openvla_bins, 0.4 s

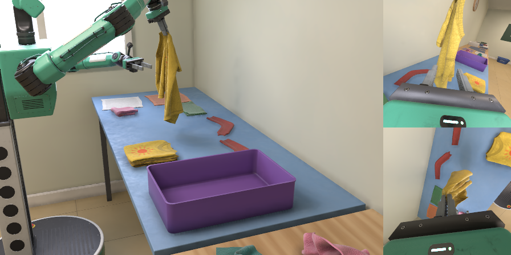R -124 -457 1929, 35 82 46, -59 57 -57, 3. L -240 -314 2100, 75 31 -58, -66 27 -71, 50. Base. Camera 740, -2 -94 -34

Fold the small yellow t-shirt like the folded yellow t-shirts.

128 128 128 128 128 128 4 128 128 128 128 128 128 115 128 128 128
